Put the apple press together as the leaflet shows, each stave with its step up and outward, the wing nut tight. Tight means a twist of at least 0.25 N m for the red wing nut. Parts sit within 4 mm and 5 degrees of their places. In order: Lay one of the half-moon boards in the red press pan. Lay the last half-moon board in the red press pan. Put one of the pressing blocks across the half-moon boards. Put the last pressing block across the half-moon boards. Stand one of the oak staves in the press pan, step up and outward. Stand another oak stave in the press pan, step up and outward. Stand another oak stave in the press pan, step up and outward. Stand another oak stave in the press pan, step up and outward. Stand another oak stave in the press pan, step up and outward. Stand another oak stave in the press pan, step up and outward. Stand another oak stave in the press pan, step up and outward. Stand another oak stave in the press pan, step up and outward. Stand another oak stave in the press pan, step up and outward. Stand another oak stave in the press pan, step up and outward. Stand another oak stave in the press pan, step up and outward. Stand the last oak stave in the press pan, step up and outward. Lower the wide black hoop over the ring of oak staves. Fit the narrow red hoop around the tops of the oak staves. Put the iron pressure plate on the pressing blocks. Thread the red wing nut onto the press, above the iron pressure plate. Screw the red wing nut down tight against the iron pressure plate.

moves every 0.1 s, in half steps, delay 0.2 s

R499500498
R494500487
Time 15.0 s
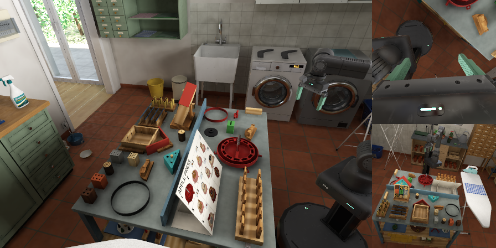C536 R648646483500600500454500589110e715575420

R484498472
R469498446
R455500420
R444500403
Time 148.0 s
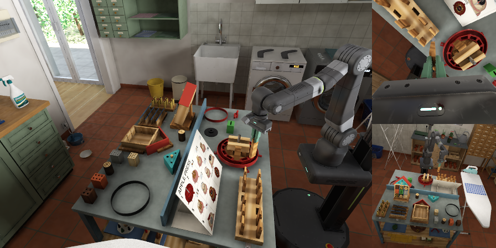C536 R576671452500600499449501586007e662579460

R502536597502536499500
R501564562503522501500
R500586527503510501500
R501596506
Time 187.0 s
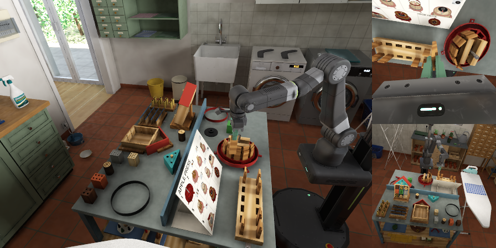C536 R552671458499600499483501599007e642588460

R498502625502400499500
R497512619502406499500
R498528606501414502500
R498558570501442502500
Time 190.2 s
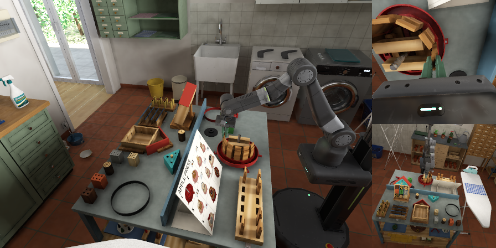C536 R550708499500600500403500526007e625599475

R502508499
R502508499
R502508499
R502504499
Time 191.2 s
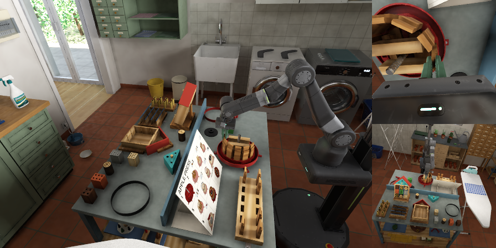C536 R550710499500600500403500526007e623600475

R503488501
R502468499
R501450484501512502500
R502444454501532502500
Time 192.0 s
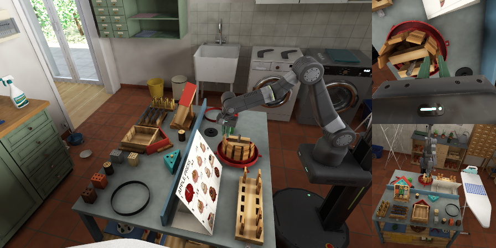C536 R550699483500600500420499560018e630595468

R503500377498588501500
R503498377498588501500
R503498377498588501500
R504498378498588501500
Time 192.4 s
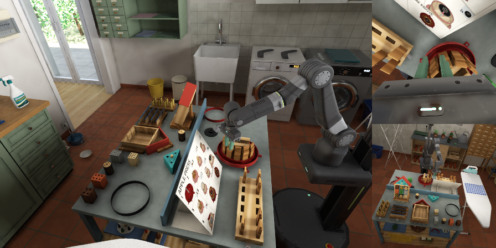C536 R550699458499600501467499594026e632595455

R504500378497588499500
R503500377497588499500
R501498377498586501500
R504498378498586501500
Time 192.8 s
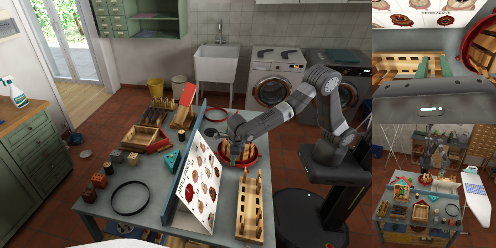C536 R551699431500600500534500594026e631597443

R504498378498588501500
R504500378498588501500
R502498379498588501500
R502498379498588501500
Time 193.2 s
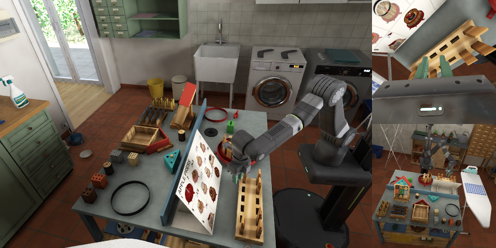C536 R551699403499600501585500553026e630603430

R503508387498582501500
R504522403498570501500
R501534433498550501500
R501542470498524501500
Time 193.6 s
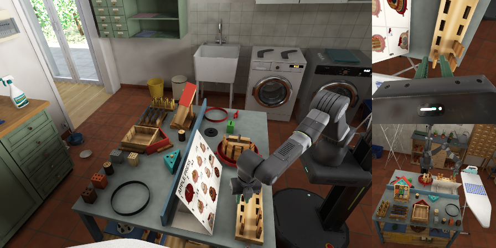C536 R551701377500600501600501491026e628613416

R502534495498508501500
R503514501
hold
hold
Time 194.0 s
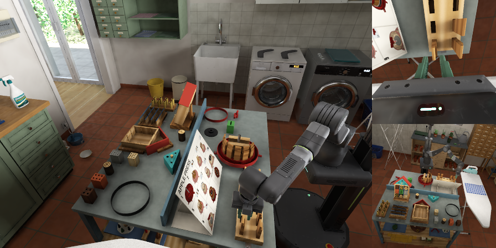C536 R551709370500600500597501474026e627618413

R502498504
hold
hold
R502498504
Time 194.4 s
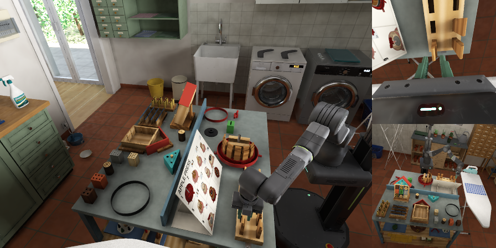C536 R551709370499600500597501474026e627617413

hold
R502496504
hold
hold
R503516505
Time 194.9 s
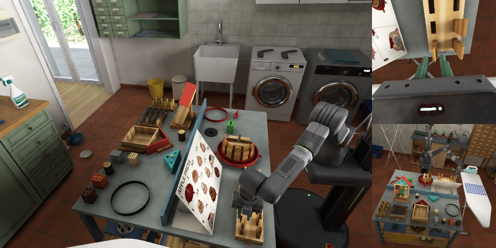C536 R551709370499600500597501474026e627617413

R503534507499498498500
R503538505
R502530504500500500500
R503518501
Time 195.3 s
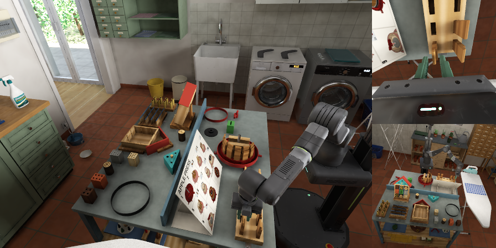C536 R551714371500600500597500475026e625619413

R503508501500500500474
hold
hold
hold
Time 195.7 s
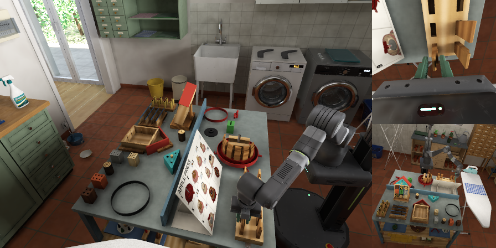C536 R551718371500600500597500475023e625620412

hold
hold
R503494501
R503476501
R503454501
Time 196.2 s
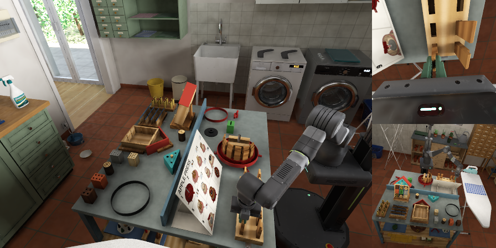C536 R551717371500600500597500475007e625620412

R501424502
R501400502
R502388504
R504388503
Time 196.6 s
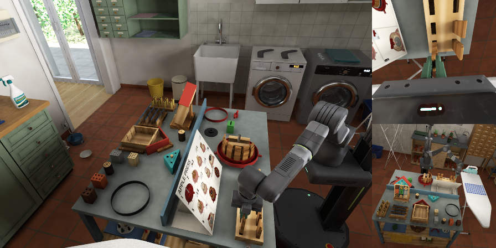C536 R551702371500600500597500475007e628615415

R503388507500496500500
R502394519500490500500
R503422556500470500500
R503452594500450500500
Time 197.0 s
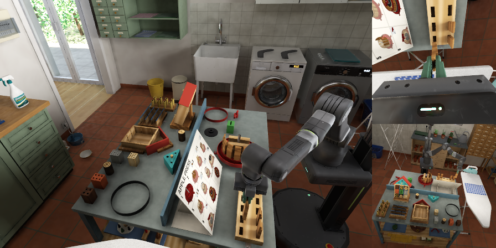C536 R551676374500600500598500482007e632609418

R505476617500440500500
R506492624500434500500
R506498624500432500500
R506498624502432499500
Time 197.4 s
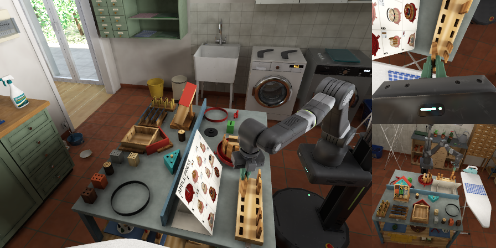C536 R552671397500600499597500523007e636598432

R507498625502432499500
R506498624500432500500
R506498624500432500500
R507498625501432502500
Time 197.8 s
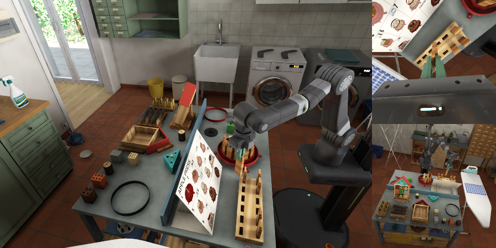C536 R553672424500600499573500569007e640591446

R504498624501432502500
R504498624502432499500
R506498624502432499500
R506498624500432500500
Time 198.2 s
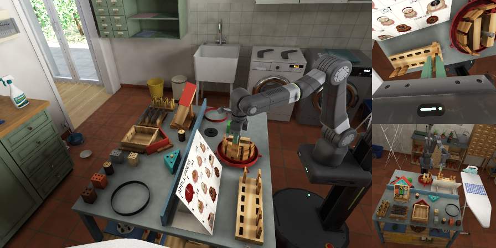C536 R553672452500600499529501596007e642588457

R506498624501432502500
R506498624503432501500
R506496624503432501500
R505500622500432500500
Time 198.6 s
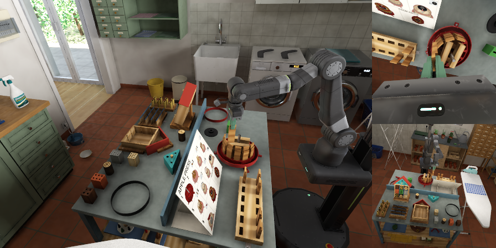C536 R554672479500600500477500597007e642587467

R504516614500436500500
R504536600503444501500
R504562563503464501500
R504584527500484500500
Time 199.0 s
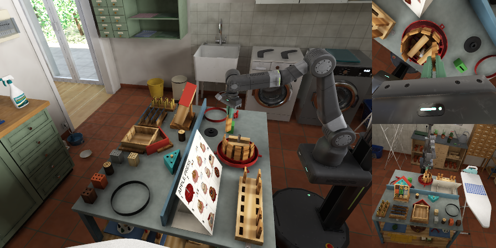C536 R555676505500600499434500575007e639589476

R503594505500494500500
R502592499
R502574499
R502550499
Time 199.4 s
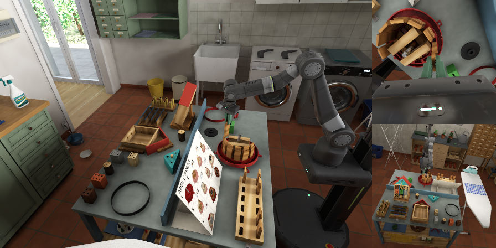C536 R555696508500600499429501570007e632594479

R504524498
hold
hold
hold
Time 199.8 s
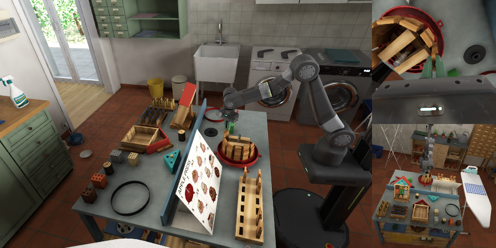C536 R555703508500600500429500570007e629596480

hold
hold
R501498497
R502498495
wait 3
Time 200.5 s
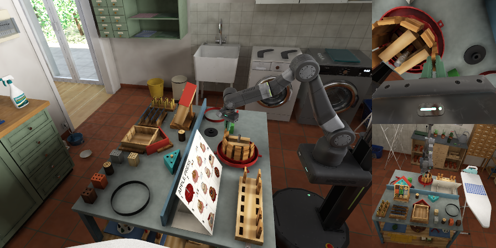C536 R555703508500600500429500570007e629596479

R502500499
R503502501
R503504501
R503506501
R503508501503502501500
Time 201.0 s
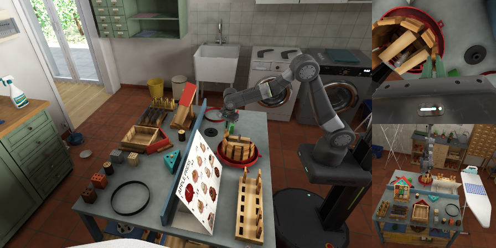C536 R555703508500600500429500570007e629596479

R503510501
R502510499500500500500
R502508499
R502508499
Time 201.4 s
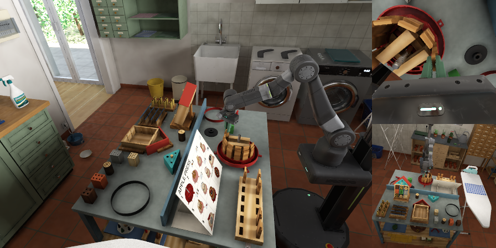C536 R555706508500600500429500571007e628597479

R502508499
R502510499
R502510499
R502508499
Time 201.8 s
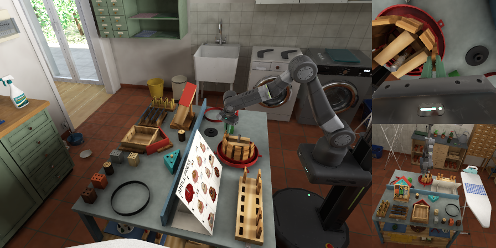C536 R555708508500600500429500571007e627598480

R502508499
R502508499
R502506499
hold
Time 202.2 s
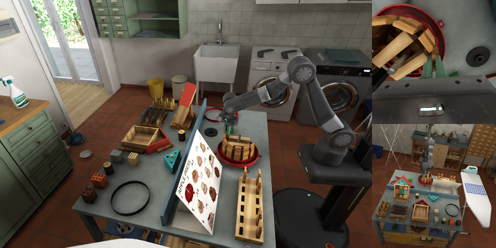C536 R555711508500600500429500571007e626598480

hold
R502500499500500500511
hold
hold
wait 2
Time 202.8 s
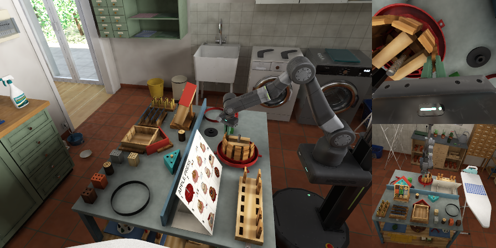C536 R555711508500600500429500571011e626599480

hold
R503496501
R503480501
R502458499
R504432489501506502500
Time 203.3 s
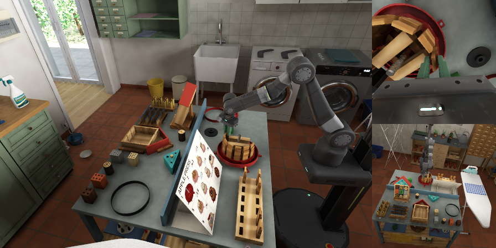C536 R555709508500600500429500571018e626598480

R503420474500512500508
R506440439500530500500
R510474406498550501500
R511492386498558501500
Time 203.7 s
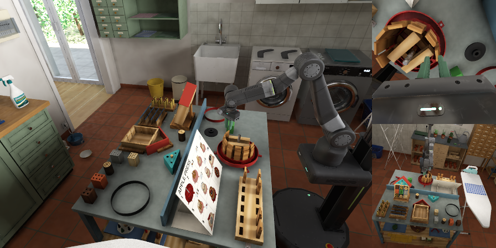C536 R556695501500600500439500579018e634592476

R512496379500562500500
R512498379500566500500
R512500379498566501500
R512500379497564499500
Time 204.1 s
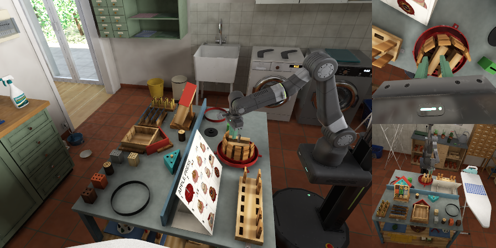C536 R558694475499600501482499598026e639589465

R512498379497564499500
R512498379498566501500
R512500379498566501500
R512500379498564501500
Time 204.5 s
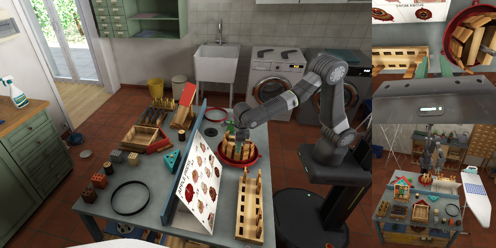C536 R561694444499600500537500593026e641589454

R512498379500564500500
R512498379498566501500
R513498380498566501500
R513498380497564499500
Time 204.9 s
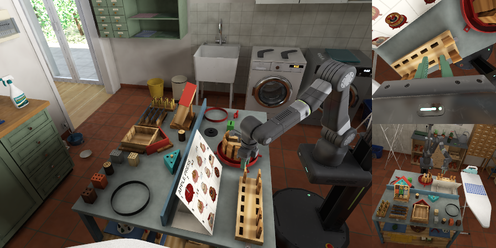C536 R563694420499600501573500568026e642591442

R511500379497564499500
R512500381498566501500
R513498380498566501500
R512498383498564501500
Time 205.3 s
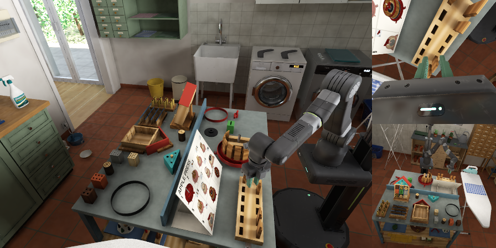C536 R566695389500600501598500518026e641596429

R511504390498560501500
R510530415498546501500
R508558447498530501500
R504564476498516501500
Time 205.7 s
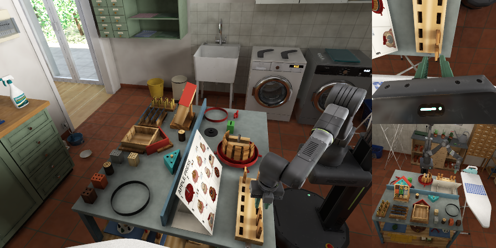C536 R568699367500600501598501479026e640604417

R502550495
R501526502
R502508504
hold
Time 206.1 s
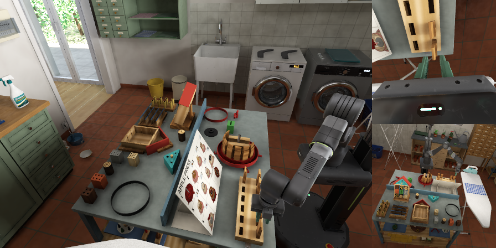C536 R568709365500600500597501474026e637609412

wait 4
R502496504
hold
hold
hold
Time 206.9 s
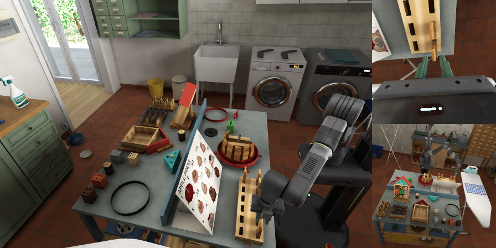C536 R568709366499600500597501474026e637609413

R503518505
R503534507501500497500
R503538505
R501530502
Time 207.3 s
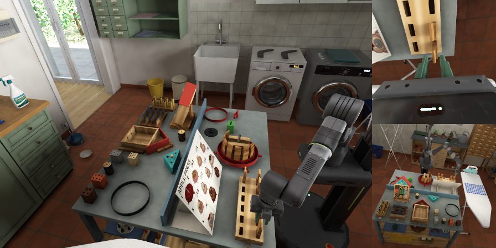C536 R568713367500600500597500474026e636610412

R503520501
R504506503498500501474
hold
R501498502
